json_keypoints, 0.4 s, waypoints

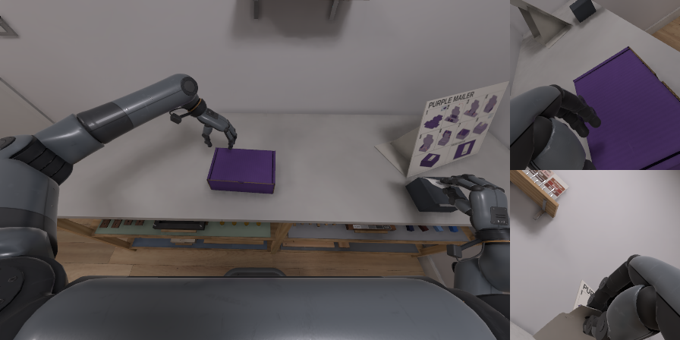R 369 -554 981, 85 -10 -52, 52 -4 86, 0, tips 17 42 123, 24 56 124, 6 55 124, -13 54 120. L 572 134 936, -8 8 -99, -2 100 8, 59, tips 17 -11 123, 27 -87 125, 6 -86 124, -16 -88 121. Base. Head 0 55. Camera 123 -1 1407, 57 0 -82, 0 -100 0
{"right": {"points": [266.7, -541.8, 1043.2, 363.5, -553.1, 972.6, 373.8, -553.9, 989.7], "thumb": [16.7, 42.5, 123.1], "index": [24.3, 55.6, 124.0], "middle": [5.6, 54.7, 123.7], "ring": [-13.2, 54.0, 120.4]}, "left": {"points": [581.9, 125.0, 1055.4, 570.9, 173.5, 939.3, 572.9, 94.5, 933.1], "thumb": [17.1, -10.8, 123.4], "index": [27.2, -87.1, 124.8], "middle": [5.6, -85.9, 124.4], "ring": [-16.2, -87.6, 121.4]}, "base": [0.0, 0.0, 0.000], "head": [0.000, 0.959]}

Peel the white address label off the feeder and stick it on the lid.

{"right": {"points": [291.4, -443.2, 1054.3, 385.4, -454.6, 979.8, 396.4, -455.3, 996.5], "thumb": [18.8, 52.6, 119.3], "index": [24.3, 48.6, 121.0], "middle": [5.6, 50.7, 121.6], "ring": [-13.5, 54.2, 120.4]}, "left": {"points": [556.3, 145.3, 1051.5, 545.5, 181.3, 935.2, 546.3, 135.3, 930.1], "thumb": [17.1, -27.0, 123.7], "index": [25.5, -67.5, 124.8], "middle": [5.6, -66.7, 124.4], "ring": [-14.7, -69.2, 121.4]}, "head": [-0.002, 0.959]}
